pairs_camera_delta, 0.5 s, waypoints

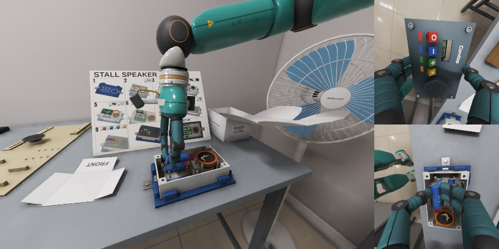R -34 69 280, -5 98 18, -34 -19 92, 13, tips 0 -16 145, 12 14 146, -12 14 146. L -350 156 -76, 0 93 37, -59 -30 75, 97, tips 0 59 145, 12 -56 147, -12 -56 147. Base. Head -46 22. Camera 253, 0 -93 -37

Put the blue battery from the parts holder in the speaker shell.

R: position x=-2 y=+30 z=+10 rotation rx=-0.2 ry=-0.3 rz=+0.3 grip=-13 thumb thumb_x=+0 thumb_y=+11 thumb_z=-4 index index_x=+0 index_y=-8 index_z=-3 middle middle_x=+0 middle_y=-9 middle_z=-3 | L: position x=+0 y=-1 z=+0 rotation rx=-0.2 ry=+0.1 rz=-0.4 grip=-14 thumb thumb_x=+0 thumb_y=-45 thumb_z=-6 index index_x=+0 index_y=+36 index_z=-3 middle middle_x=+0 middle_y=+35 middle_z=-3 | base forward=+1 left=+0 turn_left=+0.0
